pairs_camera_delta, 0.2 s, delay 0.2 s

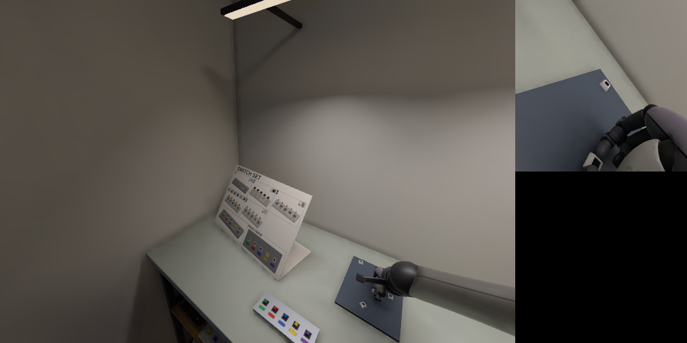R 357 366 569, -5 92 38, 45 -32 84, 5, tips 15 25 91, 16 48 92, 6 36 56, -8 34 51. Base. Camera 562, 0 -93 -36

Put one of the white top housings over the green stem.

position x=-64 y=-25 z=-16 rotation rx=+0.1 ry=+1.9 rz=+0.9 grip=-5 thumb thumb_x=+0 thumb_y=+3 thumb_z=-2 index index_x=+1 index_y=-4 index_z=-2 middle middle_x=+0 middle_y=+0 middle_z=+0 ring ring_x=+0 ring_y=+0 ring_z=-1 | base forward=+0 left=+0 turn_left=+0.0
